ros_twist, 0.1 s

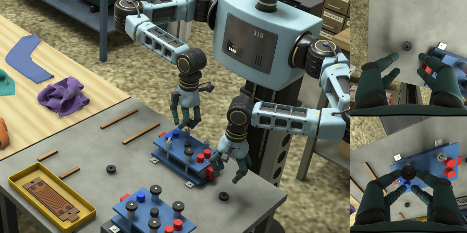R 364 -24 131, 0 0 -100, 31 95 0, 23, tips 19 -20 131, 19 20 131, -19 12 129, -19 -12 129. L 401 191 89, 0 0 -100, 32 -95 0, 38, tips 19 27 131, 19 -27 131, -19 -27 131, -19 27 131. Base. Camera 1441 819 1125, -63 -52 -58, -68 73 9

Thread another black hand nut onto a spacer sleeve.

right_twist: {linear: {x: 0.000, y: 0.000, z: 0.000}, angular: {x: 0.00, y: 0.00, z: 0.00}}
right_gripper: {position: 0.009}
right_thumb: {thumb_x: 0.000, thumb_y: 0.000, thumb_z: 0.000}
right_index: {index_x: 0.000, index_y: 0.000, index_z: 0.000}
right_middle: {middle_x: 0.000, middle_y: 0.000, middle_z: 0.000}
right_ring: {ring_x: 0.000, ring_y: 0.000, ring_z: 0.000}
left_twist: {linear: {x: 0.025, y: -0.019, z: -0.085}, angular: {x: 0.00, y: -0.01, z: 1.53}}
left_gripper: {position: 0.038}
left_thumb: {thumb_x: 0.000, thumb_y: 0.000, thumb_z: 0.000}
left_index: {index_x: 0.000, index_y: 0.000, index_z: 0.000}
left_middle: {middle_x: 0.000, middle_y: 0.000, middle_z: 0.000}
left_ring: {ring_x: 0.000, ring_y: 0.000, ring_z: 0.000}
cmd_vel: {linear: {x: 0.000, y: 0.000}, angular: {z: 0.00}}
